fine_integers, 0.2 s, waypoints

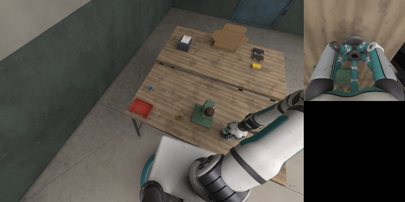R 408 -220 45, 0 0 -100, -61 79 0, 29, tips 0 -22 145, 21 -7 145, 13 17 145, -13 18 146, -21 -7 146. Camera 6 206 924, 47 16 -87, 33 -94 0
40752,-21979,4492,-10103,29741,67,2851,0,-2246,14520,2113,-680,14524,1321,1746,14550,-1319,1813,14570,-2143,-696,14566

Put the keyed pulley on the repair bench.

40754,-21938,4386,-10104,29735,18,1502,0,-2097,14419,1816,-581,14375,1124,1449,14354,-1119,1563,14420,-1842,-547,14416
